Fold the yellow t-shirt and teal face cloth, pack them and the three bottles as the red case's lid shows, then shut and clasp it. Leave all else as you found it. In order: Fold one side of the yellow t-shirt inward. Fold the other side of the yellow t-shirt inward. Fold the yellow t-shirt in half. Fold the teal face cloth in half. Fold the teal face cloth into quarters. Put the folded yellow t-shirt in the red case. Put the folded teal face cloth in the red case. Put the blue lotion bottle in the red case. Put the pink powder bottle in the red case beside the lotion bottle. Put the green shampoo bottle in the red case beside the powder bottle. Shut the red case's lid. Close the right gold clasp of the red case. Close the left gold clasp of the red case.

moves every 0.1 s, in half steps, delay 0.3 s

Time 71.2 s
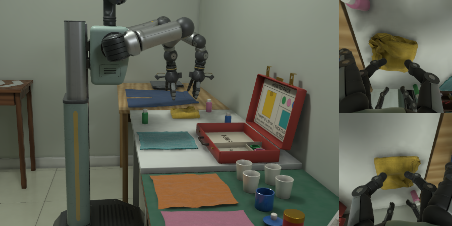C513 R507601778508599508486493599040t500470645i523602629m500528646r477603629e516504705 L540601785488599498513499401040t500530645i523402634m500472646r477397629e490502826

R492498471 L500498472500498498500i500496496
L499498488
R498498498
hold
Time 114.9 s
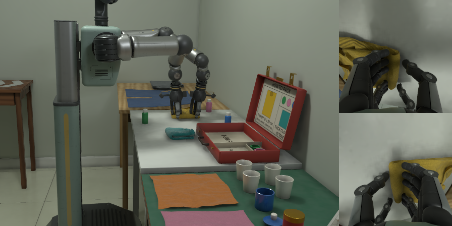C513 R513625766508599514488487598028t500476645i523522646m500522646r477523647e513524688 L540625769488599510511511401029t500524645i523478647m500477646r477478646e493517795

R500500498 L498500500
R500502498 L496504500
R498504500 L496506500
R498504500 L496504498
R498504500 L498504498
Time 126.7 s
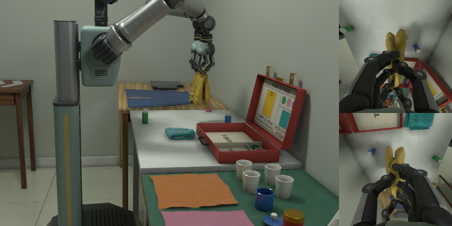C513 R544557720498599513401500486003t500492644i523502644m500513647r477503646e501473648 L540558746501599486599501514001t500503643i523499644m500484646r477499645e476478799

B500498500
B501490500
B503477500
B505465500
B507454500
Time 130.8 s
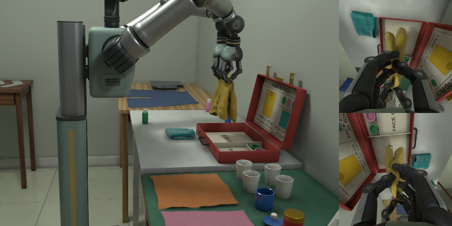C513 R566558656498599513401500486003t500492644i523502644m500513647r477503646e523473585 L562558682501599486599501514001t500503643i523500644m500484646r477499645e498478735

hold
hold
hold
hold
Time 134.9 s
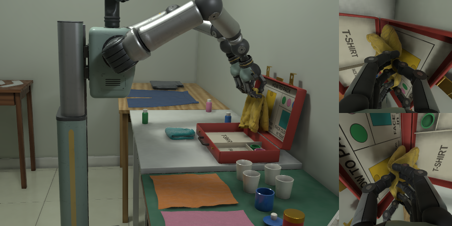C513 R599574661545587520412547490003t500492644i523502644m500513647r477503646e530484587 L596574687548587493587453515001t500503643i523500644m500484646r477499645e504489737

hold
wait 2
R498498500
hold
hold
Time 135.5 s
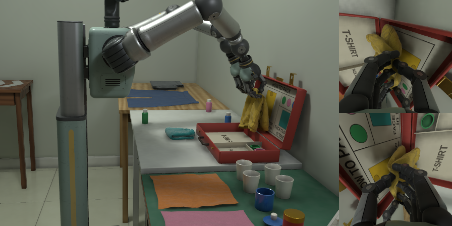C513 R599574661544587520412547490003t500492644i523502644m500513647r477503646e530484587 L596574687548587493587453515001t500503643i523500644m500484646r477499645e504489737

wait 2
R496506500 L496506500
R496516500 L496516500
R494528498 L494528502
R492534498 L490534501
R484538497 L484538499
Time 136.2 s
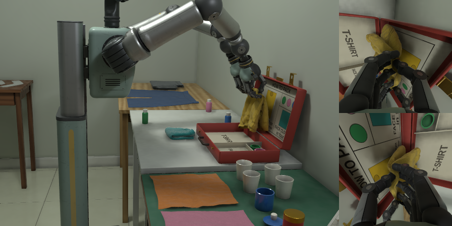C513 R599574661544587520412547490003t500492644i523502644m500513647r477503646e530484587 L596574687548587493587453515001t500503643i523500644m500484646r477499645e504490737

R476538497 L476540497
R468536494 L468536496
R464532494e513526487 L464532496
R460530494500502502500e513528485 L460530496500500502500
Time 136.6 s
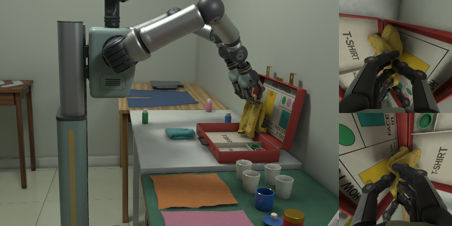C513 R598582661544587520412547490003t500492644i523502644m500513647r477503646e532487587 L594582687548587493587453515001t500503643i523500644m500484646r477499645e505493738

R460528494e508518493 L460528496
R458528495500500504500e504512496 L456528497500500504500
R458524495e502508496 L456524497500500504500
R456524493500500504500 L456524495500500506500
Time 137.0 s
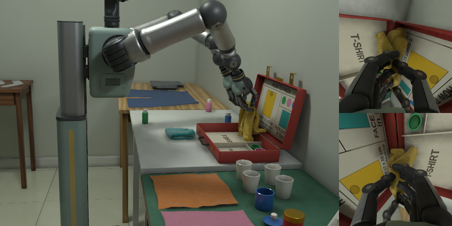C513 R589590660544588519412546491003t500492644i523502644m500513647r477503646e534492583 L586590686548588493587453515001t500503643i523500644m500484646r477499645e505496742

R456526493500500506500 L456524493498500508500
R460526494499500510500 L460526494497500510500
R460528494497498514500 L460528496499500512500e504508498
R460528496497498514500 L460528496499502512500e504506498
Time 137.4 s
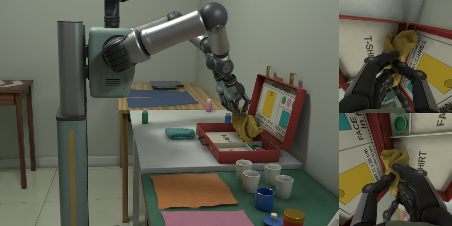C513 R582596659542589519411544491003t500492644i523502644m500513647r477503646e535493582 L578596685545589493589456515001t500503643i523500644m500484646r477499645e505497743

R460528496499500512500 L460528496499502512500
R460530494499500514500 L462530496497500514500
R464530494497498516500 L462528496497500516500
R466530496497498516500 L464530496499502516500
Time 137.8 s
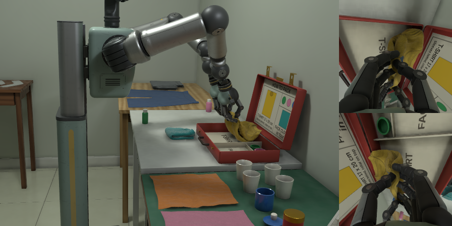C513 R573602658534592518407536489003t500492644i523502644m500513647r477503646e536496582 L569602684538592492592464515001t500503643i523500644m500484646r477499645e505499744

R464530496497498516500 L464530496499502516500i500501500
R466530494499500516500 L464532496497502518500
R466532494499500518500e506518506 L466532498497500518500
R472532496497498516500 L472530498499500516500
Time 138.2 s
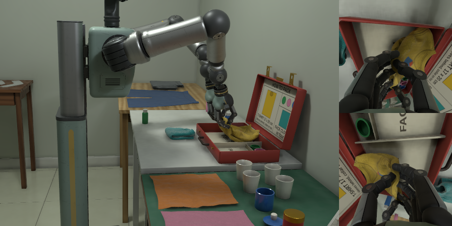C513 R565609657523596517404525488003t500492644i523502644m500513647r477503646e537499582 L561609682527596490595474515001t500503643i523500644m500484646r477499645e506502744

R476528497497498514500 L476528499499502514500
R480522497499500510500 L482522499499500510500
R486516497500500508500 L486518499500500506500
L492508500500500504500
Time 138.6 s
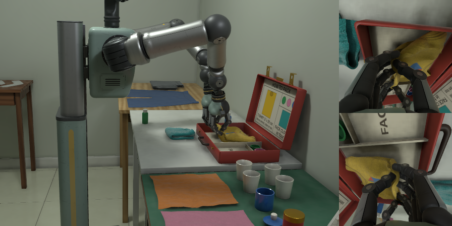C513 R558616655511598515402513487003t500492644i523502644m500513647r477503646e538503583 L554616681515598488598487515001t500503643i523500644m500484647r477499645e508507744

R496502500
L498498500
hold
hold
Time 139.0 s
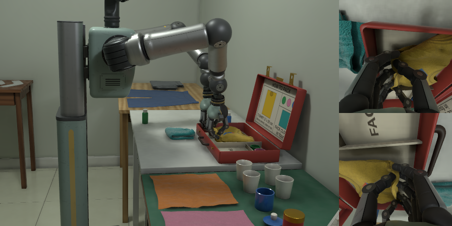C513 R555620655505599514401507486003t500492644i523502644m500513647r477503646e539506584 L552620681509599488599493514001t500503643i523500644m500484647r477499645e509509743

R500502498500500502500 L500502500498500502500
R500504498500500506500 L500504502498500506500
R500506500500500508500 L500506502500500506500
R500506500500500506500 L498506502500502506500
L498504500
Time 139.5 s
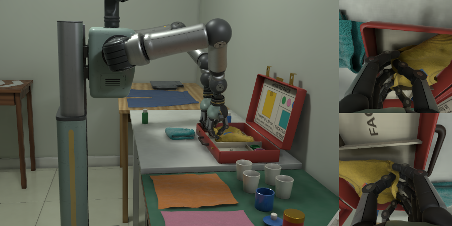C513 R555621655504599514401506486003t500492644i523502644m500513647r477503646e539507584 L552621681508599487599494515001t500503643i523500644m500484647r477499645e509510743

R498500498m500489496 L498500500500500502500e502496494
hold
hold
hold
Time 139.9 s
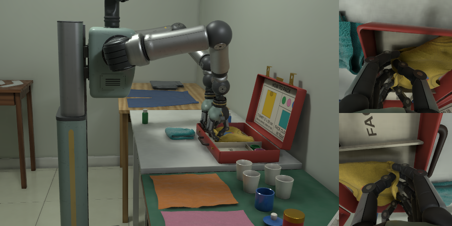C513 R555622655500599514401502486003t500492644i523502644m500513647r477503646e540508585 L552622681504599486599498514001t500503643i523500644m500484647r477499645e510511742

Rt500510495i500501500m500490497r500496498 Lt500492495i500498500m500509497r500504498
R500498498500500502500t500500498i500508501m500497498r500505499 Lt500503499i500491502m500504499r500495500
Rt500489501i500516503m500505499r500514501 L500498500t500515502i500482503m500498500r500484501
R500498500t500486502i500517503m500507500r500516501 Lt500519502i500481503m500496500r500482501
R502498500t500485502i500513502m500508500r500515501 L500498500500500502500t500520502m500495500r500482501
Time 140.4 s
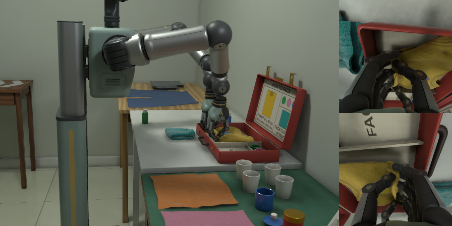C513 R555622655500599514401502486003t500492644i523502644m500513647r477503646e540508584 L552622681504599486599498514001t500503643i523500644m500484647r477499645e510510742

Rt500491501m500505500r500508500 L500498500t500512501r500491500
R500498500r500503500 L502498500t500505500r500497500
R500498500500500502500t500499500 Lt500501500
L500498500
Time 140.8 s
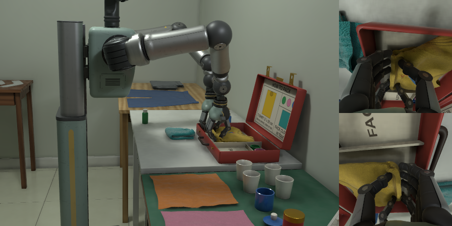C513 R556622655499599514401501486019t500482645i523518647m500519647r477518647e540508585 L552622681503599487599499514019t500518644i523482647m500481647r477482646e510510741

R500498500
L500498500
R500498500 L500498500500500502500
hold
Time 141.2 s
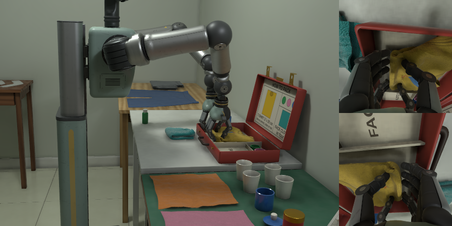C513 R556622655498599514401500486025t500478645i523521647m500521646r477521647e540508585 L553622681503599486599499514026t500523645i523480647m500479647r477479646e510510741

hold
hold
R496486500 L496486500
R494474500 L494474500
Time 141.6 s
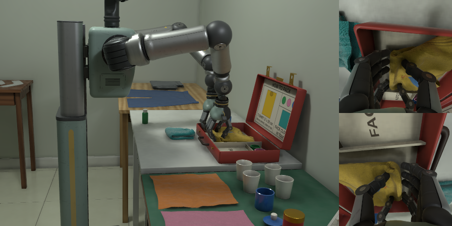C513 R557622655498599514401500486025t500478645i523521647m500521646r477521647e540508585 L553622682502599486599500514026t500523645i523480647m500479647r477479646e510510741

R490460497 L490460499
R486452497 L486452501
R488448495498500500500 L486448503
R492446494 L490446505502500500500
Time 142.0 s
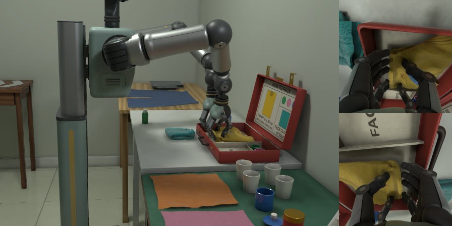C513 R556618655498599514401500486025t500478645i523521647m500521646r477521647e539505583 L552619682502599486599500514026t500523645i523480647m500479647r477479646e509507742

R499446492496500500500 L498448508504500500500
R503448490e488468501 L501448510504500500500
R505460490496500500500e490472503 L503458510504500500500
R504472492e494484506 L503472508
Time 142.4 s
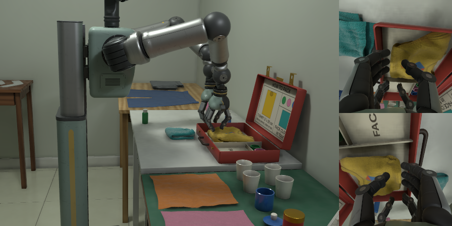C513 R555609654499599513401500486025t500478645i523521647m500521646r477521647e537500581 L550609682502599487599500514026t500523645i523480647m500479647r477479646e507503744

R504486496 L502486504
R502494498 L500494502
hold
hold
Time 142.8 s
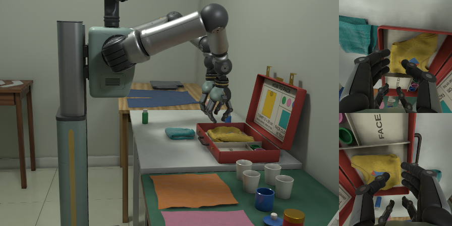C513 R556600652499599511401500486025t500478645i523521647m500521646r477521647e535494580 L551600684502599489599500514026t500523645i523480647m500479647r477479646e505497744

hold
hold
R490498497498500500500t500497500i500503500m500503500r500503500 L500498500500504500500t500504500i500496500m500496500r500496500
R482498497t500496500i500504500m500504500r500504500 L502496498500510500500t500507500i500492500m500492500r500492500
R476496497498500500500 L504496498500514498500t500510500i500489500m500489500r500489500
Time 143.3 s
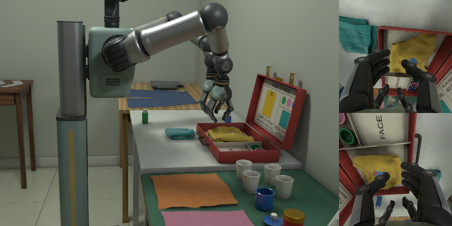C513 R556599652499599511401500486025t500478645i523521647m500521646r477521647e535494580 L552600685502599489599500514026t500523645i523480647m500479647r477479646e504497744

R468494496498500500500r500502500 L506494496502518498500t500512500i500488500m500488500r500488500
R462494496496500500500 L510494497502522496500t500513500i500488500m500488500r500488500e503486480
R458496493496500500500 L512494497500526496500t500513500i500488500m500488500r500488500e503488482
R456496493496500500500 L512494497500526496500t500513500i500488500m500488500r500488500
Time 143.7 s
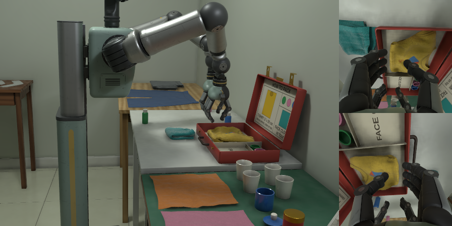C513 R552599651499600509401500486032t500474645i523524647m500524646r477524647e534493580 L553599684501599490600499504044t500531645i523470647m500469647r477470646e505496742

R458496493496500500500 L512494497500524498500t500513500i500488500m500488500r500488500
R458498495496500500500 L512494497500526498500t500513500i500488500m500488500r500488500
R458498495496500500500 L512494497500526496500t500513500i500488500m500488500r500488500
R458498497496500500500 L514494497500524496500t500513500i500488500m500488500r500488500
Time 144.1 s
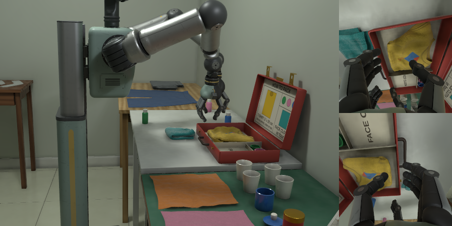C513 R544598649499600506401500486033t500474645i523525647m500525647r477524647e534491579 L556598684502599490599497487068t500543645i523458647m500457647r477458646e505494740

R456500499496500500500e497490516 L514496497500524496500t500514500i500488499m500488499r500488500
R458502505 L514498499500526496500t500513500i500488499m500488499r500488500
R459500511 L514498499500526496500t500512500i500488500m500488500r500488500
R459502515498500500500 L516498497500526496500t500512500i500488500m500489500
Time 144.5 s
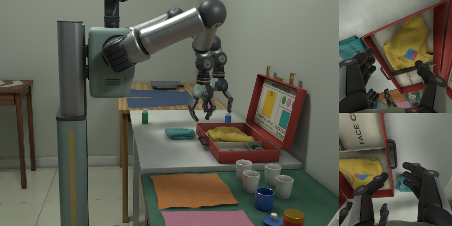C513 R534598649500600503401500486033t500474645i523525647m500525647r477524647e533489581 L560597683502599490594495466100t500559645i523442647m500442647r477442647e506492736

R461502518 L516498499498524496500t500507501m500492500r500492500
R463504520 L518498499496524496500t500506500i500496500
R464504524 L522498499496524494500
R466504524498500502500 L524498499496524494500
